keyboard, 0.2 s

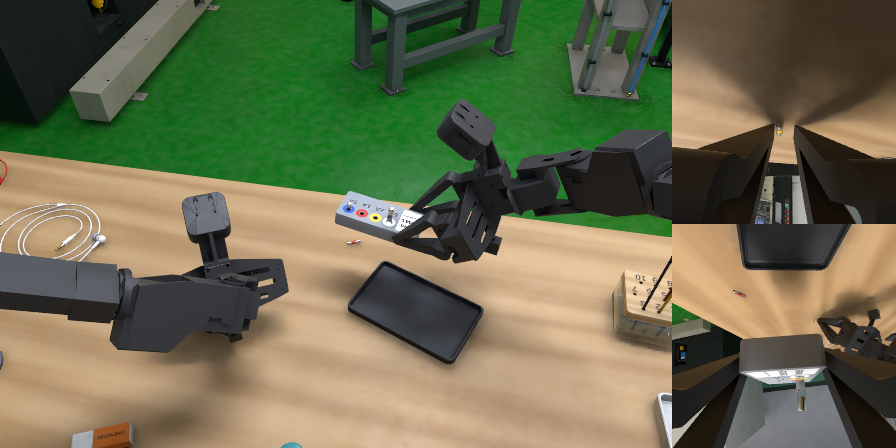R 74 473 468, -77 57 29, -40 -8 -91, 46. L -165 580 469, -24 68 69, -95 -3 -30, 13. Camera 595, -1 71 70, 100 2 0

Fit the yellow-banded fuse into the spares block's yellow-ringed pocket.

R> x10 L> d1 s2
